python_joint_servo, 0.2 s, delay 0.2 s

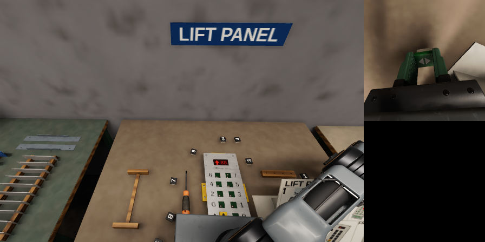R joints 57 66 56 0 57 -1, 391 -507 46, 1 -1 -100, -83 -56 0, 29. Torso joints 579. Base. Camera 21 169 758, 70 3 -72, 4 -100 0
arm.servo_j([0.993, 1.160, 0.982, 0.002, 0.992, -0.013])
arm.gripper.move(0.029)
torso.move(0.579)
base.move(0.000, 0.000, 0.000)

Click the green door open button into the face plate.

arm.servo_j([0.930, 0.893, 1.376, -0.002, 0.865, -0.075])
arm.gripper.move(0.001)
